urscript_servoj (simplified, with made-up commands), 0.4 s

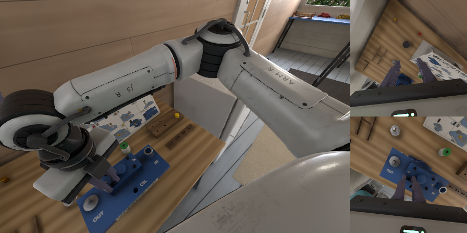R joints 101 -1 -94 102 -81 84 59, 319 79 934, 1 0 -100, 68 -74 0, 17. L joints 116 38 -99 70 -73 103 -83, 540 282 1087, 0 0 -100, 91 -41 0, 54. Torso joints 341. Base. Camera 143 -34 1312, 63 -29 -72, -42 -91 0
right: servoj([1.7568, -0.0088, -1.6419, 1.7716, -1.4101, 1.4625, 1.0226])
right: rq_move(220)
left: servoj([2.0160, 0.6705, -1.7351, 1.2161, -1.2814, 1.7984, -1.4455])
left: rq_move(146)
set_torso([0.341])
set_base([0.000, 0.000, 0.0000])

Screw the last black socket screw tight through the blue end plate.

right: servoj([1.7080, -0.0019, -1.6038, 1.7709, -1.4458, 1.5061, 0.0821])
